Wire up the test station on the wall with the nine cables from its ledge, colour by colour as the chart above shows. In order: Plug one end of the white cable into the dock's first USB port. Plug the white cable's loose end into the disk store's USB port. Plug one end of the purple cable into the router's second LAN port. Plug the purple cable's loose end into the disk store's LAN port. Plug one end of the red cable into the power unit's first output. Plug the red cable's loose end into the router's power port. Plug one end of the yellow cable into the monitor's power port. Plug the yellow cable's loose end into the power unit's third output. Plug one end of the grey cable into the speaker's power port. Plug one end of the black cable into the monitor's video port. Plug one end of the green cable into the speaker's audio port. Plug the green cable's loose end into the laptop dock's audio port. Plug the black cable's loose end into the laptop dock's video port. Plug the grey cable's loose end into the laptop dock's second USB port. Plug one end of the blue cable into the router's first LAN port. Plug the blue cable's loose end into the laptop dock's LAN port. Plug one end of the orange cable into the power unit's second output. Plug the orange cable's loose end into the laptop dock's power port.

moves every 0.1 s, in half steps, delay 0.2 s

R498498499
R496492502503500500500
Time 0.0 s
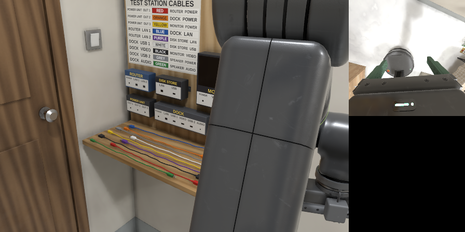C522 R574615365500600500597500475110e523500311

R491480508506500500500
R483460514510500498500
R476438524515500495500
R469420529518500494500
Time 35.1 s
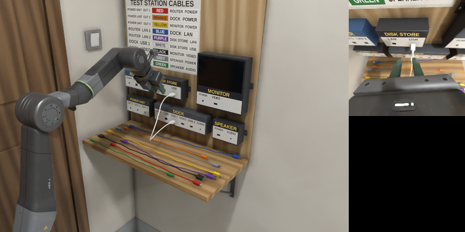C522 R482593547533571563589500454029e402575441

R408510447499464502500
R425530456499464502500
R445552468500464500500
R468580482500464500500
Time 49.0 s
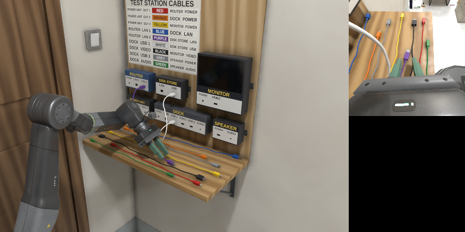C522 R493650513563571467453500411029e409581459

hold
R500498497
hold
hold
R498498499
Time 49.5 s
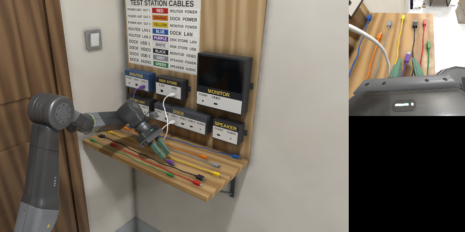C522 R494649513563570467454501411029e409581459

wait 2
R504502495
R507506492
R512510489
R515514489502500501500
R515516489
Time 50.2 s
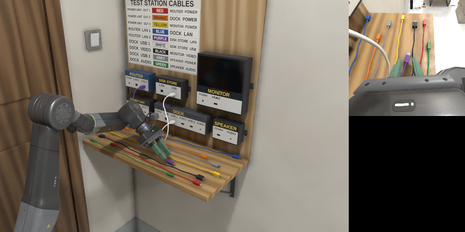C522 R495650512563570467454501411029e409581459

R511514491
R505510494
R503506497
hold
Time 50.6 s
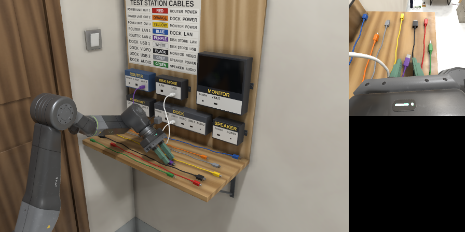C522 R498654510563571468454501411029e411581459

hold
R498500499500500500471
hold
hold
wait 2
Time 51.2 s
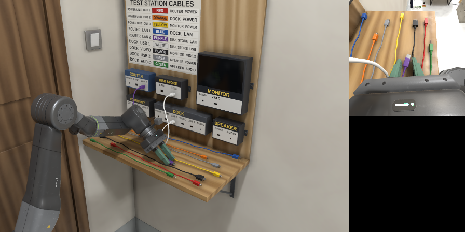C522 R498654510563571468454501411029e411581460

hold
hold
hold
hold
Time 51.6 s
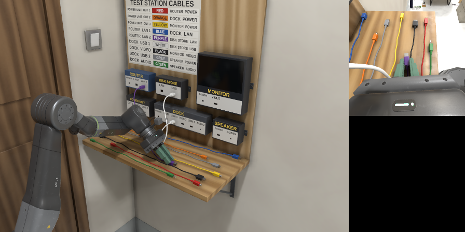C522 R498654510563571467454500411014e411581460

hold
R497490500500498500500
R492480501500496500500
R483470498500490500500
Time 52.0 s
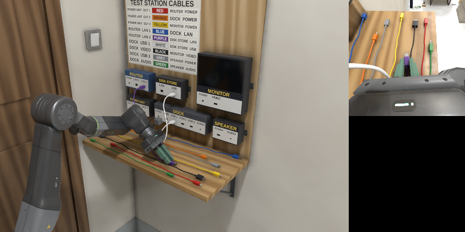C522 R498654510563571468454500411014e411581459

R474466496500482500500
R465470491500472500500
R461478490500466500500
R460482489500464500500
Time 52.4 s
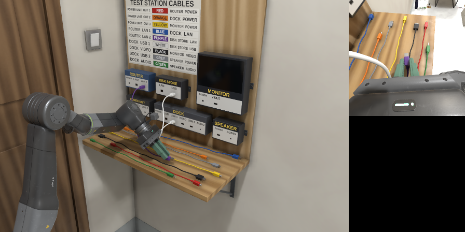C522 R494648510566571474463500407014e408579455

R460482491500464500500
R458476493502466501500
R457468497502466501500
R453454502500466500500
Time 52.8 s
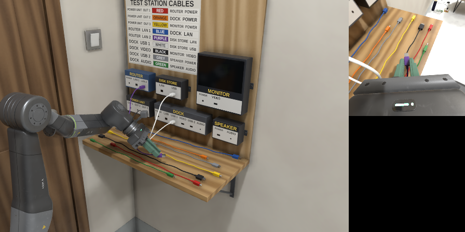C522 R485644508570571492489500401014e400574441

R447438507500468500500
R443424511500472500500
R442416515500472500500
R445414524500472500500
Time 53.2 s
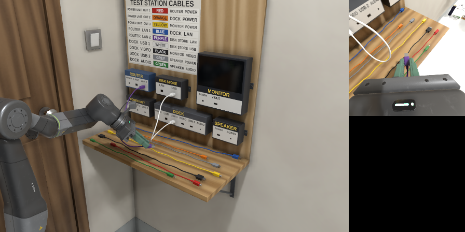C522 R474633509570571510514500401014e393573426

R450412530502470501500
R457414540500470500500
R466416548501472498500
R486432562501472498500
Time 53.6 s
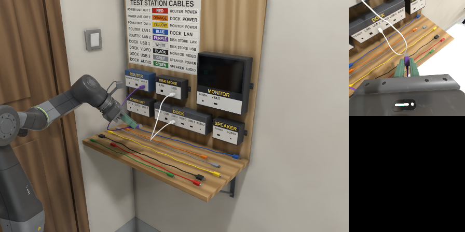C522 R463614515566571525535501406014e390573416

R505448573500472500500
R525468588500472500500
R538484594501472498500
R545494595501472498500
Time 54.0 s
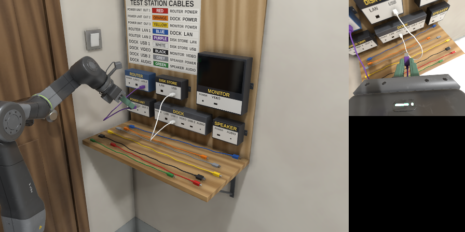C522 R462600532559570540556500417014e392573426

R548494595503472500500
R550496591503472500500
R551498584501474498500
R547498570501482498500
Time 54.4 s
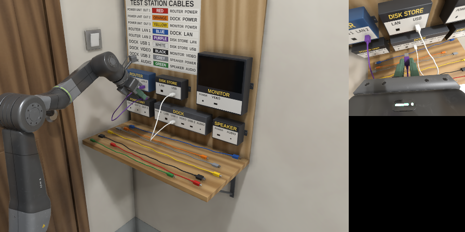C522 R471599550550570550570501429014e397574439

R541498554501490498500
R528498535501494498500
R515498519
R506498505
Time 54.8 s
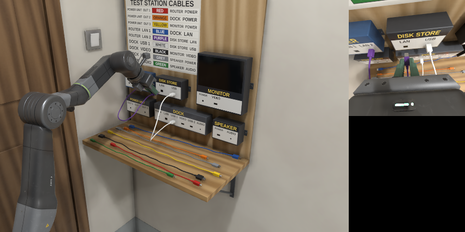C522 R481599565544570556579500438014e406579457

hold
hold
R498498499
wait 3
R501498498
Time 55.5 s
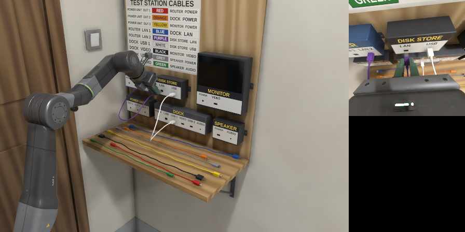C522 R482599566544570557579500438014e407580458

R502498501499502502500
R505498504
R505498507499500502500
R506498505
R508498507
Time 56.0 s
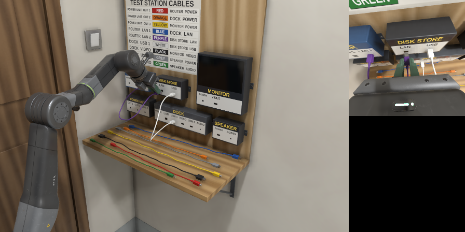C522 R483599567544571556578500438014e408581460

R506498508
R506498508
R509500508
R511500509
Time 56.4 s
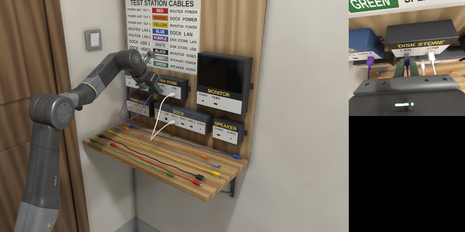C522 R484599569543571556579500438014e409582463

R511500509
R512500513
R514500515
R512500513
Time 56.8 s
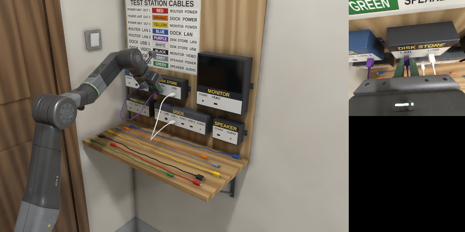C522 R485599570543572555579500438014e410583465

R515500516
R503500500501500498500
hold
hold
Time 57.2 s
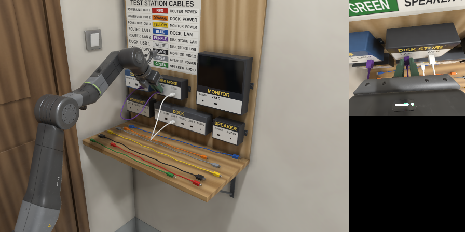C522 R485599571542572555579500438014e411584466

hold
hold
hold
R501498498500500500500
hold
hold
hold
R500498497
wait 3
R500498497500500500510
R500498497500500500507
hold
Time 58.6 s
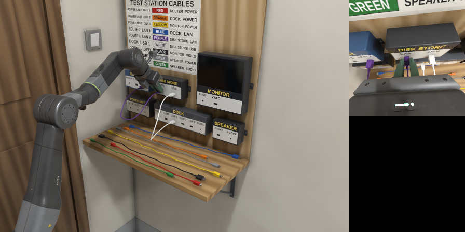C522 R485599570543572555579500439014e410583465

hold
hold
R495492493504500498500
R489484485
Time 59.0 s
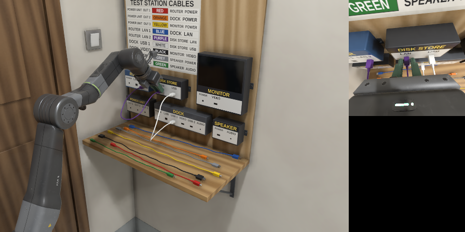C522 R486599570543572555579500439021e410583465

R472476471501494498500
R457474458500486500500
R442476447500476500500
R431486442500468500500
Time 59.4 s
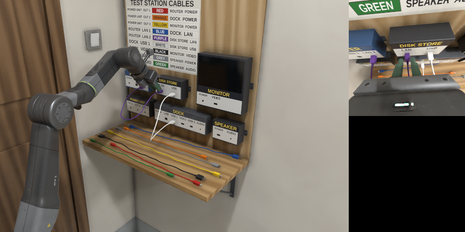C522 R481595566542571557581500441021e408581461

R425496443500464500500
R424500442500464500500
R424500442500462500500
R424500442500462500500
